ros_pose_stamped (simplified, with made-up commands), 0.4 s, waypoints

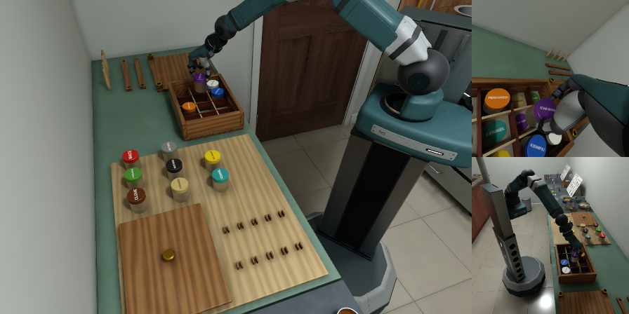R 98 -708 153, 0 0 -100, 4 -100 0, 30, tips 15 15 124, 15 77 125, 6 44 66. Base. Camera 921 7 767, -60 -40 -70, -56 83 1
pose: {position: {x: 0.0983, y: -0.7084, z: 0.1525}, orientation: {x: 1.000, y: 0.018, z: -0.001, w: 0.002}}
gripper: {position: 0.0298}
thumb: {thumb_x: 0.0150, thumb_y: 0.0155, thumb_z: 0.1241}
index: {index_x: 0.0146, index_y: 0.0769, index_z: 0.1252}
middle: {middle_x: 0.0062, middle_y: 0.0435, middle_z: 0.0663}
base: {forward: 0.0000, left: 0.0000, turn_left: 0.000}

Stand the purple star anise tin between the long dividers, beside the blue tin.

pose: {position: {x: 0.0983, y: -0.7084, z: 0.1025}, orientation: {x: 1.000, y: 0.018, z: -0.001, w: 0.002}}
gripper: {position: 0.0152}
thumb: {thumb_x: 0.0151, thumb_y: 0.0209, thumb_z: 0.1235}
index: {index_x: 0.0151, index_y: 0.0713, index_z: 0.1246}
middle: {middle_x: 0.0062, middle_y: 0.0435, middle_z: 0.0662}
base: {forward: 0.0000, left: 0.0000, turn_left: 0.001}
